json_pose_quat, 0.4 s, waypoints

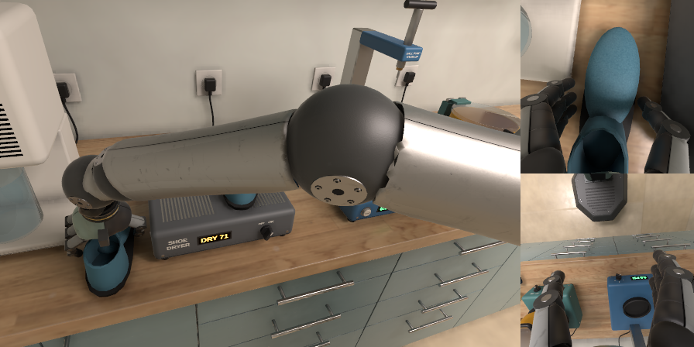R 334 44 235, 0 0 -100, 0 100 0, 126, tips 0 -75 145, 23 74 147, 0 74 147, -23 74 147. L 561 803 33, 44 10 -89, 5 -100 -8, 92, tips 0 56 145, 23 -55 147, 0 -54 147, -23 -55 147. Camera 48 692 525, 76 -31 -57, -32 -94 8
{"right": {"position": [0.334, 0.044, 0.235], "rotation": [0.001, 0.000, -1.000, 0.000], "gripper": 0.126, "thumb": [0.000, -0.075, 0.145], "index": [0.023, 0.074, 0.147], "middle": [0.000, 0.074, 0.147], "ring": [-0.023, 0.074, 0.147]}, "left": {"position": [0.561, 0.803, 0.033], "rotation": [0.046, -0.973, -0.016, -0.227], "gripper": 0.092, "thumb": [0.000, 0.056, 0.145], "index": [0.023, -0.055, 0.147], "middle": [0.000, -0.054, 0.147], "ring": [-0.023, -0.055, 0.147]}}

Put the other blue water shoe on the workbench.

{"right": {"position": [0.334, 0.043, 0.235], "rotation": [0.000, 0.000, -1.000, 0.000]}, "left": {"position": [0.563, 0.794, 0.117], "rotation": [0.045, -0.972, -0.012, -0.228], "gripper": 0.094, "thumb": [0.000, 0.057, 0.145]}}
